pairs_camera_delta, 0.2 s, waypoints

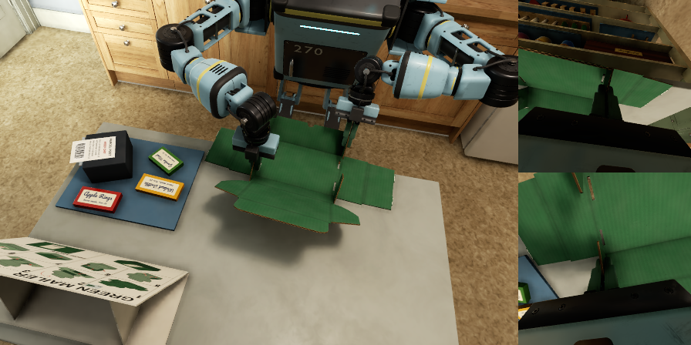R -10 -22 967, -2 56 82, 96 25 -14, 2. L 255 -88 1013, -16 88 45, 96 25 -14, 2. Base. Camera 1714, 3 -59 -81

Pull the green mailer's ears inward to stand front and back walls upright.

R: position x=+7 y=-4 z=+5 rotation rx=-9.0 ry=-3.3 rz=+0.4 grip=-2 | L: position x=+1 y=+9 z=-3 rotation rx=+10.8 ry=+1.5 rz=-2.6 grip=-2 | base forward=+0 left=+0 turn_left=+0.0
